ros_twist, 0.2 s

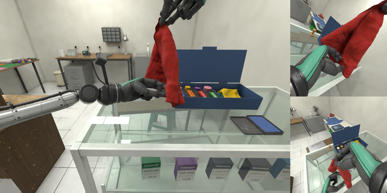R 553 -59 386, 43 43 -79, 70 -71 0, 0, tips 14 34 125, 24 47 125, 6 47 124, -10 43 56, -22 42 51. L 510 -59 184, -22 -96 -18, -98 22 0, 22, tips 15 -29 124, 24 -65 126, 7 -66 125, -10 -40 66, -22 -39 60. Base. Head 0 23. Camera 130 0 366, 89 0 -46, 0 -100 0

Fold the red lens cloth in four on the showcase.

right_twist: {linear: {x: 0.000, y: 0.000, z: 0.000}, angular: {x: 0.00, y: 0.00, z: 0.00}}
right_gripper: {position: 0.000}
right_thumb: {thumb_x: 0.000, thumb_y: 0.000, thumb_z: 0.000}
right_index: {index_x: 0.000, index_y: 0.000, index_z: 0.000}
right_middle: {middle_x: 0.000, middle_y: 0.000, middle_z: 0.000}
right_ring: {ring_x: 0.000, ring_y: 0.000, ring_z: 0.000}
right_little: {little_x: 0.000, little_y: 0.000, little_z: 0.000}
left_twist: {linear: {x: 0.000, y: 0.000, z: 0.000}, angular: {x: 0.00, y: 0.00, z: 0.00}}
left_gripper: {position: 0.021}
left_thumb: {thumb_x: 0.000, thumb_y: 0.000, thumb_z: 0.000}
left_index: {index_x: 0.000, index_y: 0.000, index_z: 0.000}
left_middle: {middle_x: 0.000, middle_y: 0.000, middle_z: 0.000}
left_ring: {ring_x: 0.000, ring_y: 0.000, ring_z: 0.000}
left_little: {little_x: 0.000, little_y: 0.000, little_z: 0.000}
cmd_vel: {linear: {x: 0.000, y: 0.000}, angular: {z: 0.00}}
head: {pan: 0.00, tilt: 0.00}
